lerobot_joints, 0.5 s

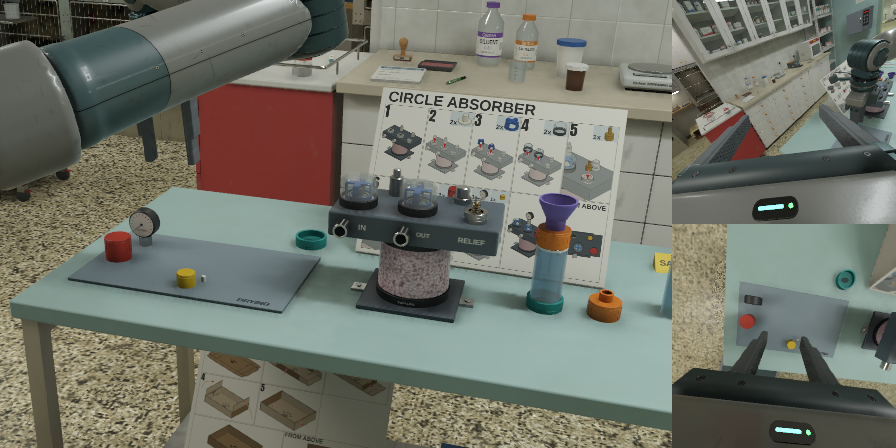R joints 104 27 -97 99 -84 87 62, 625 -105 198, 10 -3 -99, 17 -99 4, 60. L joints 57 35 -10 138 -125 89 20, 601 183 442, 83 -51 -20, -55 -82 -17, 128. Torso joints 674. Base. Camera -390 -825 575, 85 37 -37, 41 -91 3
{"right_j1.pos": 104.1, "right_j2.pos": 27.3, "right_j3.pos": -96.6, "right_j4.pos": 99.1, "right_j5.pos": -83.6, "right_j6.pos": 87.5, "right_j7.pos": 61.5, "right_grip.pos": 47, "left_j1.pos": 56.8, "left_j2.pos": 35.4, "left_j3.pos": -9.9, "left_j4.pos": 138.2, "left_j5.pos": -124.6, "left_j6.pos": 88.7, "left_j7.pos": 19.5, "left_grip.pos": 100, "t1.pos": 674.5, "forward.pos": 0.0, "left.pos": 0.0, "turn_left.pos": 0.0}

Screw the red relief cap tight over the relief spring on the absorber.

{"right_j1.pos": 96.0, "right_j2.pos": 15.5, "right_j3.pos": -97.5, "right_j4.pos": 92.3, "right_j5.pos": -85.5, "right_j6.pos": 83.7, "right_j7.pos": 54.9, "right_grip.pos": 47, "left_j1.pos": 56.8, "left_j2.pos": 35.3, "left_j3.pos": -9.9, "left_j4.pos": 138.2, "left_j5.pos": -124.5, "left_j6.pos": 88.7, "left_j7.pos": 19.5, "left_grip.pos": 100, "t1.pos": 674.4, "forward.pos": -0.1, "left.pos": 0.0, "turn_left.pos": 0.0}
